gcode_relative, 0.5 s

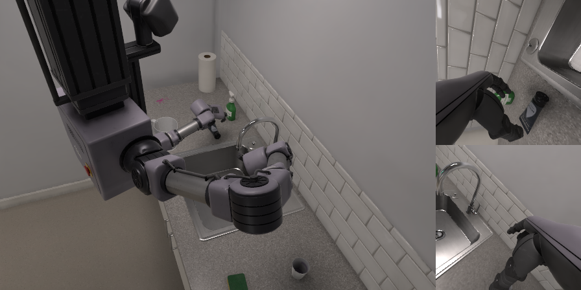R 399 -332 360, 0 0 -100, 100 0 0, 72, tips 15 -12 123, 26 105 125, 5 44 74, -11 40 66, -27 37 60. L 633 298 124, 18 53 -83, -95 32 0, 70, tips 15 -4 124, 24 -89 126, 5 -89 125, -11 -40 66, -27 -38 60. Base. Camera -198 -780 1221, 46 57 -68, 80 -60 3

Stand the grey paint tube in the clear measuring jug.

T1 G91 G1 X0.0 Y0.0 Z0.0 A0.0 B0.0 C0.0 S71.3
T2 G91 G1 X7.8 Y2.7 Z-27.1 A-0.6 B-2.5 C0.7 S60.1
T2 M100 (thumb) -0.1 -4.8 -0.1
T2 M100 (index) -0.4 4.8 0.9
T2 M100 (middle) 0.0 5.0 -0.1
